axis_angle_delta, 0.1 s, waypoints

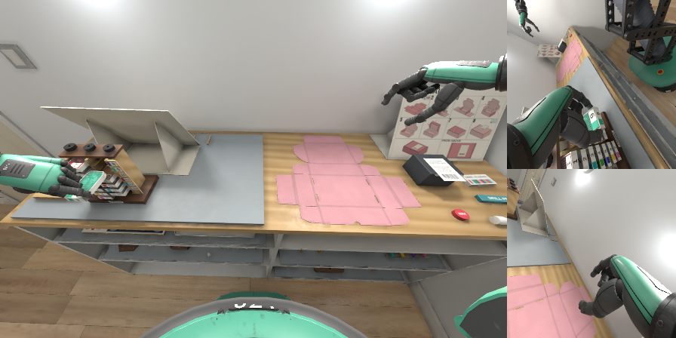R 473 -345 341, 28 22 -94, 72 60 35, 35, tips 15 12 124, 15 81 125, 7 44 74, -10 40 66, -21 39 60. L 344 456 179, 27 3 -96, 1 100 3, 27, tips 15 -17 124, 15 -75 125, 7 -45 63, -10 -42 56, -22 -42 51. Base. Head 0 45. Camera 100 0 542, 68 0 -74, 0 -100 0

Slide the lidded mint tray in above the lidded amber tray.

right position: 0.0 -0.1 -0.1; rotation: 0.55 0.83 0.13 0.2; gripper: 3.5; thumb: 0.1 0.0 0.0; index: 0.0 0.0 0.0; middle: 0.0 0.0 -0.1; ring: 0.0 -0.1 -0.1; little: 0.0 0.0 0.0
left position: 1.1 -0.1 -0.1; rotation: -0.42 -0.91 0.06 1.3; gripper: 1.2; thumb: 0.1 -2.0 -0.4; index: 0.2 2.1 -0.5; middle: 0.0 0.0 0.0; ring: 0.0 0.0 0.0; little: 0.1 0.0 0.0
base: 0.0 0.0 0.0
head: -0.2 0.0
